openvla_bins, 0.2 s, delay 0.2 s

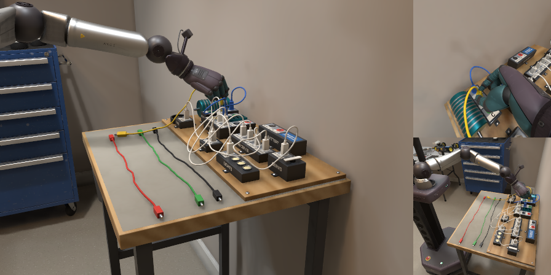R 41 -125 1177, 35 54 76, 85 17 -51, 1, tips 15 36 123, 16 59 124, 7 45 63, -10 43 56, -22 42 51. Base. Camera 1190, -2 -94 -34

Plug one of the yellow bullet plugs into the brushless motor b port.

128 128 128 128 128 128 0 128 128 128 128 128 128 128 128 128 128 128 128 128 128 128 128 128 128
